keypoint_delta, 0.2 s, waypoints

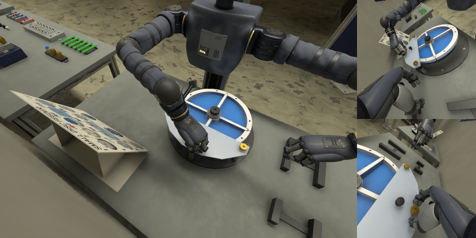R 61 510 278, -1 100 1, 77 1 -64, 36, tips 15 22 124, 24 72 125, 7 73 125, -10 40 66, -21 39 60. L 381 469 211, 0 100 0, 96 0 -26, 36, tips 15 -21 124, 24 -72 126, 6 -72 126, -10 -40 66, -21 -39 59. Base. Camera 641, 1 80 60, 100 -1 0

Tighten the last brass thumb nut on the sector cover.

R500500499510500464491499533t500511500i500488500m500487500r500500499l500500500 L500500500505500498496500501t500500500i500500500m500500500r500500500l500500500 B500500500
